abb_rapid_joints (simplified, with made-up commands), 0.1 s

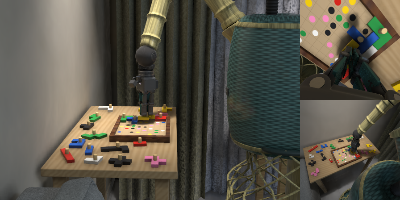R joints 148 12 20 134 -49 -26 30, 517 -131 63, 0 1 -100, 45 -89 -1, 6. Torso joints 497. Camera 407 1597 502, 5 -97 -22, -100 -5 0
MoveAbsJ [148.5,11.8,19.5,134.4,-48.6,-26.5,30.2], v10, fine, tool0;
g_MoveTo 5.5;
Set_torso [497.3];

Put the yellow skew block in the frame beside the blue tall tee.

MoveAbsJ [147.9,11.2,19.1,134.4,-49.0,-25.4,30.6], v40, fine, tool0;
g_MoveTo 0.0;
